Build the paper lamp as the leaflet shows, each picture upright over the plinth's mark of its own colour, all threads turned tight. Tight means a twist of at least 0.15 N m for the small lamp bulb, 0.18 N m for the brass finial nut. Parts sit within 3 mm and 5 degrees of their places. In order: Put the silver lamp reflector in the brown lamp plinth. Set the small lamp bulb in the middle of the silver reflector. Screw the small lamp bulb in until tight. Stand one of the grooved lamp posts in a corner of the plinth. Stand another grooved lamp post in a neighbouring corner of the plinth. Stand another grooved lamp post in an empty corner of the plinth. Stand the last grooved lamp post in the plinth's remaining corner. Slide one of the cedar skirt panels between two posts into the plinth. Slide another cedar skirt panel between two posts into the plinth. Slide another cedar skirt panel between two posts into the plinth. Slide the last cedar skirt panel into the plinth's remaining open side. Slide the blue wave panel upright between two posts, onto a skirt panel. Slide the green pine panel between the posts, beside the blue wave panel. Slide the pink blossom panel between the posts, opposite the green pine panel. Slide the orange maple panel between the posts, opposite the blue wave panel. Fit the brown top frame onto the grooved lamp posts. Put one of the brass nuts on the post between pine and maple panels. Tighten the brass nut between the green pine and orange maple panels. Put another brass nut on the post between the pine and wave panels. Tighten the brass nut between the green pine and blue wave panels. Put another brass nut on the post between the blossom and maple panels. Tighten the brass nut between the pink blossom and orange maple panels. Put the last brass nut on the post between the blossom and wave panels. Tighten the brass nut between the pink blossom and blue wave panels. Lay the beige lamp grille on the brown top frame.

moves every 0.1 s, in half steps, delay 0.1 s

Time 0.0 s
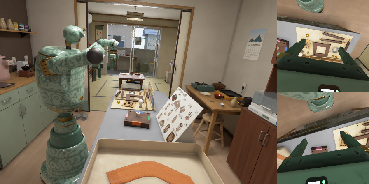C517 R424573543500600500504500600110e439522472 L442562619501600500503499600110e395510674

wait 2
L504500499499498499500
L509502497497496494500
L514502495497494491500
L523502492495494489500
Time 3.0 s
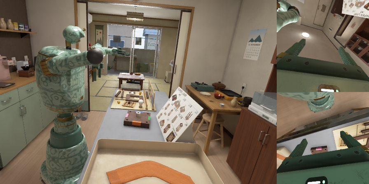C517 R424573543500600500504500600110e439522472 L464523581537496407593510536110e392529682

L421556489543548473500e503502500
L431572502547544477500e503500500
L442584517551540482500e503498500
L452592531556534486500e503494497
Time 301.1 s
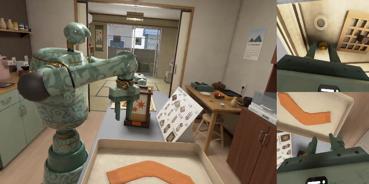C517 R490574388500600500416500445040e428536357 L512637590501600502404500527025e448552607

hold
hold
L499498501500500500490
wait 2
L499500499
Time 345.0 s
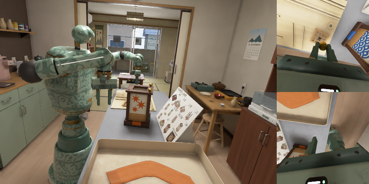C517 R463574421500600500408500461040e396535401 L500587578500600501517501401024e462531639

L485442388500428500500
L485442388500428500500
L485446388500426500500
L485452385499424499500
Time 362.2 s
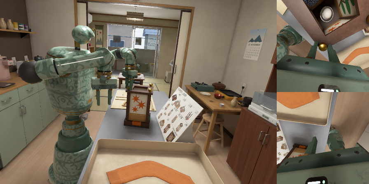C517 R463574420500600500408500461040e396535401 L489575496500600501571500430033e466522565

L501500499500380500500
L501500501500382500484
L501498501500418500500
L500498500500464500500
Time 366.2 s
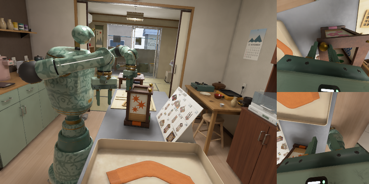C517 R463574420500600500408500461040e396535401 L490575496501600500540499592033e464518564

L500498503500414500500
L500498503501386499500
L500496503500382500500
L500498503500380500500e504506504
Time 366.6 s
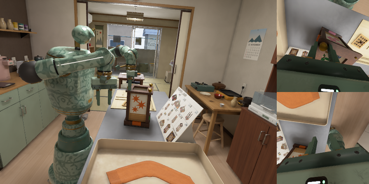C517 R463574420500600500408500461040e396535401 L490575497501600501479500598033e464518564

L498500504500380500500
L497500503500378500500
L497498503500378500500
L496498501501378501500
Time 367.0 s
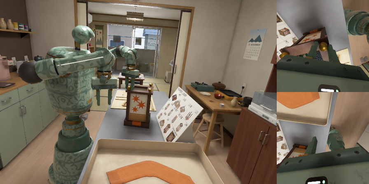C517 R463574420500600500408500461040e396536401 L490575497501600500412501547033e464518565

L496498501500380500500
L497500500500378500500
L497500500500380500500
L497500500501380501500e503510497
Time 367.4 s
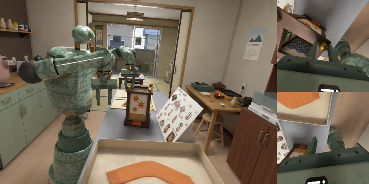C517 R463574420500600500408500461040e396536401 L489575497501600501407501463033e465519566

L496498498501380501500
L497498500500380500500
L499498499501378499500
L499500499501380499500
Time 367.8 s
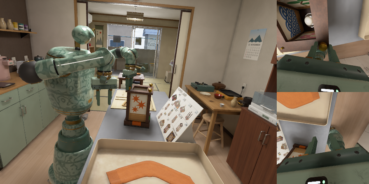C517 R463574420500600500408500461040e396536401 L489575497500600501469501405033e465520565

L497500497500380500500
L499500499500378500500
L501498499501380501500
L501498499501378501500e501512499
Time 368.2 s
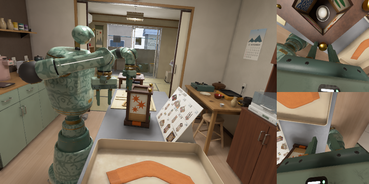C517 R463574420500600500408500461040e396536401 L489575496501600501553500415033e465521565

L501500499500380500500
L501500501500380500500
L501500501500384500484
L500498500500418500500
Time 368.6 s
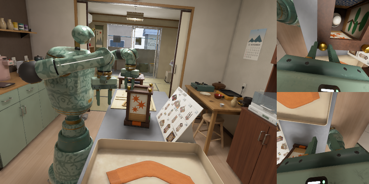C517 R463574420500600500408500461040e396535401 L489575496500600500599500485033e466523565

L500498500500464500500
L499498499500492500500
L497498500500502500500
L497498500500540500500
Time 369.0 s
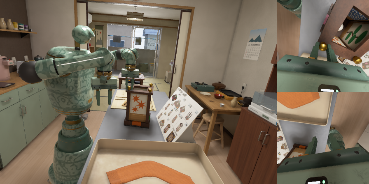C517 R463574421500600500408500461040e396535401 L490575496500600500599500512024e466524565

L497498500500586500490
L496498501500614500500
L497500503500620500500
L497500503500620500500
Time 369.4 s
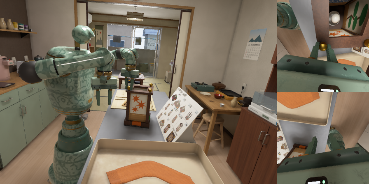C517 R463574420500600500408500461040e396535401 L489575496500600501588500452024e466523564

L497500503499620499500
L497500503499620499500
L500500503499620499500
L500500503497622500500
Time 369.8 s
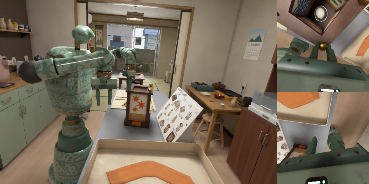C517 R463574420500600500408500461040e396535401 L489575497500600501520501402024e465521565

L500500503499620501500
L501500501499622499500
L501500501499620499500
L501500501497622500500
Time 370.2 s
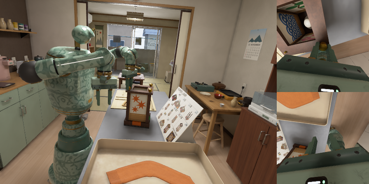C517 R463574420500600500408500461040e396535401 L489575497501600501438502421024e465519565

L501500501499622501500
L501500499500622500500
L501500499500620500500
L501500499500620500500
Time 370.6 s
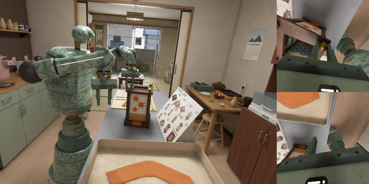C517 R463574421500600500408500461040e396535401 L490575497501600501400501497024e465518565

L501500499499620501500
L501500499497622500500
L500500497497622500500
L500500497499620499500
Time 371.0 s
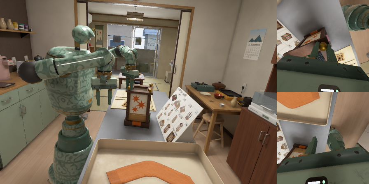C517 R463574420500600500408500461040e396535401 L490575497501600500434500575024e464518565

L500500497499620499500
L500500497499620499500
L499500496499616499500
L497500497497582500500
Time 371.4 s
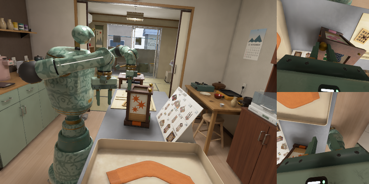C517 R463574420500600500408500461040e396535401 L490575497501600501514499599024e464518564

L499500499499536501500
hold
hold
L497500500500500500510
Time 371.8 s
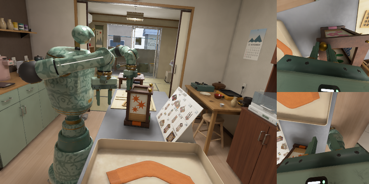C517 R463574420500600500408500461040e396535401 L490575496501600501539499592024e464518564

L497500500500500500509
hold
hold
L501498501497496500500
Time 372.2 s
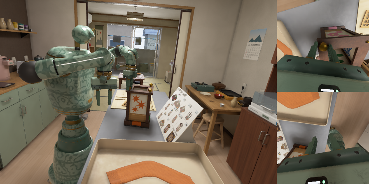C517 R463574420500600500408500461040e396535401 L490575496501600501539499592033e463518564

L501498501497460500500
L500498503500414500500
L498498504501386501500
L498498504500380500500e506506506
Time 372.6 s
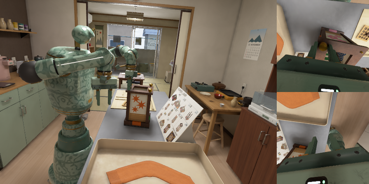C517 R463574420500600500408500461040e396535401 L490575497501600500501500600033e464518565

L498500504500378500500
L500500503500378500500
L497498503500380500500
L496498501500378500500
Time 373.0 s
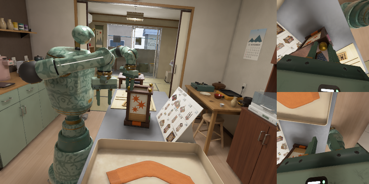C517 R463574420500600500408500461040e396536401 L490575497501600500424501565033e465519565

L496500501501380501500
L497500500501380501500
L497500500500378500500
L497498500501380499500
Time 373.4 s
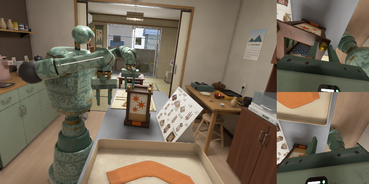C517 R463574420500600500408500461040e396536401 L489575497501600501401501484033e465519565

L496498501500378500500
L496500498500378500500
L497500500500378500500e506512500
L499500499501380501500
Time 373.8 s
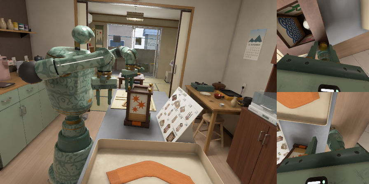C517 R463574420500600500408500461040e396536401 L489575497501600501449501414033e465519565

L499498499501380501500
L499498499500380500500
L499500499501380499500
L501500499500380500500
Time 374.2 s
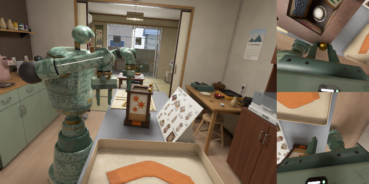C517 R463574420500600500408500461040e396536401 L489575497500600501534500406033e465521565

L500498497500380500500
L501498499500378500500
L500500500501380501500
L501500501501384501484
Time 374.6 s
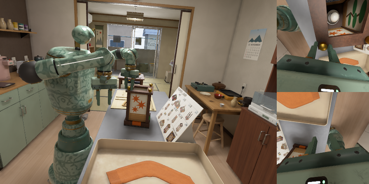C517 R463574420500600500408500461040e396536401 L489575496500600500594500465033e466522565

L501498501500418500500
L500498500500464500500
hold
L497498500500502500500
